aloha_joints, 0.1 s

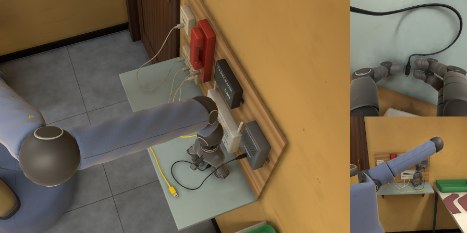R joints 23 117 -49 100 -57 20 6, 413 -900 3, 9 0 -100, 9 100 0, 22, tips 0 -23 159, 15 22 160, -15 21 160. Torso joints 567. Base. Camera -102 -1177 1238, 41 34 -85, 64 -77 0
[0.397, 2.034, -0.851, 1.742, -1.000, 0.342, 0.099, 0.14, 0.000, -0.023, 0.159, 0.015, 0.022, 0.160, -0.015, 0.021, 0.160, 0.567, 0.000, 0.000, 0.000]

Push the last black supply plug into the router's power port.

[0.399, 2.033, -0.855, 1.744, -0.995, 0.337, 0.101, 0.08, 0.000, -0.018, 0.159, 0.015, 0.017, 0.161, -0.015, 0.016, 0.160, 0.567, 0.000, 0.000, 0.000]
